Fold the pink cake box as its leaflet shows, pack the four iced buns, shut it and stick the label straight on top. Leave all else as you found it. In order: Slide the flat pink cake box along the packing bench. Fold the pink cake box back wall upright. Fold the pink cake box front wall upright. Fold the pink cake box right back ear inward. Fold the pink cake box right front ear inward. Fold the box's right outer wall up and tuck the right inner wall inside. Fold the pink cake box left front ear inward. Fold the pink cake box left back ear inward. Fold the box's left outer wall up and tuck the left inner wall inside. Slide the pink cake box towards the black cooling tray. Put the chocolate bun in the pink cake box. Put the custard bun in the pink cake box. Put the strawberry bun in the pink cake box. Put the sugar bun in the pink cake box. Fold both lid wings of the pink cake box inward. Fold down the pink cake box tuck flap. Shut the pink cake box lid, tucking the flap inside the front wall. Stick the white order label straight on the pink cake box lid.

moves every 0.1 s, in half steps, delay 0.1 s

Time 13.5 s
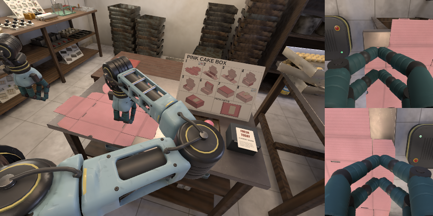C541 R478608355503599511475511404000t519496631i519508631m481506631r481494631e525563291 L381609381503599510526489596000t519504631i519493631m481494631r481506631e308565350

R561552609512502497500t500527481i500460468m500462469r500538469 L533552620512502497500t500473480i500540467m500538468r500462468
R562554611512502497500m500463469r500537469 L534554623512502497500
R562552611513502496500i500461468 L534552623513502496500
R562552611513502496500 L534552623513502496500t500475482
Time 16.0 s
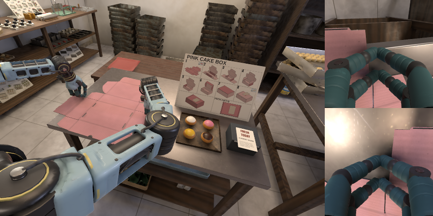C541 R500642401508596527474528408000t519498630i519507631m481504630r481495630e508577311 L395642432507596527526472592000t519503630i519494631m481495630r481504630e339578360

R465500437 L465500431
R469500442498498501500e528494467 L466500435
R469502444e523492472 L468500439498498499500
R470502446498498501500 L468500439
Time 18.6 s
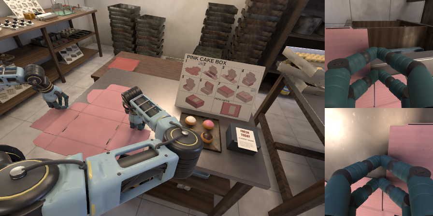C541 R486641378507596526476527407000t519497630i519507631m481505630r481495630e520575297 L381641406508596525522474594000t519503630i519494631m481495630r481504630e313577351

R435434469498500501500t500468502i500532501m500533501r500467501 L494446523478464473500t500538502i500461500m500460501r500541501
R418452455496500501500t500472502 L497446524475464472500t500533501i500463501
R409472443494500502500t500483500 L500452527475462472500t500520498
R400488435492500502500r500492500 L503460526475464472500t500508499
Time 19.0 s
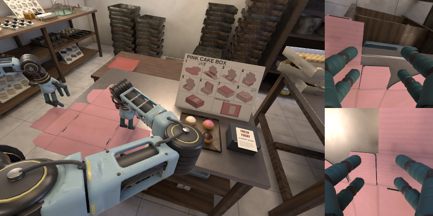C541 R476632373507596526476527407051t519466631i519533631m481533631r481467631e520573298 L380634409517597516501484599064t519540632i519460631m481460632r481540632e312575351

R397494432m500503500 L505470526476462474500
R396498428492498502500 L507478523476462474500
R396498428492498502500 L509484522478462473500
R396500428492500502500e466510541 L509488522477462471500
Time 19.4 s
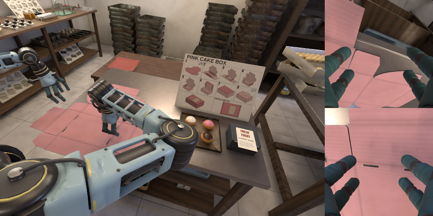C541 R461631363506597523476524406059t519462631i519538631m481538631r481462631e517574302 L381629413529596508479498598074t519545631i519455631m481455631r481545631e314574352

R396500428492500502500e461510545 L511490522477464471500
R398502428492500502500 L512492521477464471500
R403508430 L513494523475464472500
R424522439500500500500 L513496523476462474500
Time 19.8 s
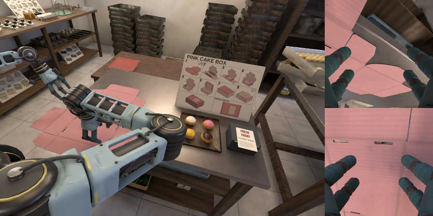C541 R445631353505598519475520405059t519462631i519538631m481538631r481462631e512576308 L383628417542591503462515591074t519545631i519455631m481455631r481545631e316576353

R447536453508500500500 L515496523476462474500
R472532469510498499500 L515496523478462473500
L515496523477462471500
R495508491 L515496523477462471500
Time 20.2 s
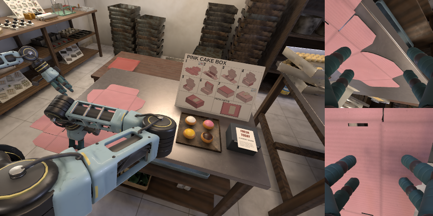C541 R436636346506597523476524406059t519462631i519538631m481538631r481462631e507580312 L386627421555583501447535577074t519545631i519455631m481455631r481545631e318578354

R499502496502500499500 L515496523477462471500
L515498523476462474500
R501502498 L516496525476462474500
R501516498504500499500 L515496523476464474500
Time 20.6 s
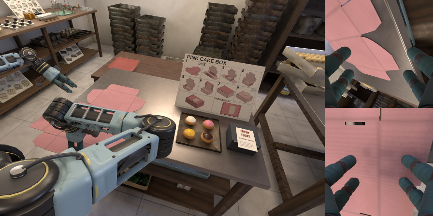C541 R436636346506597524476524406059t519462631i519538631m481538631r481462631e506580312 L389627425567574503439552560074t519545631i519455631m481455631r481545631e321580354

R501530496510500497500 L515496523477464471500
R500544494513500496500 L515496523477462471500
R498546494514500498500 L517496522477462471500
R498536494512500499500 L517496522478462473500
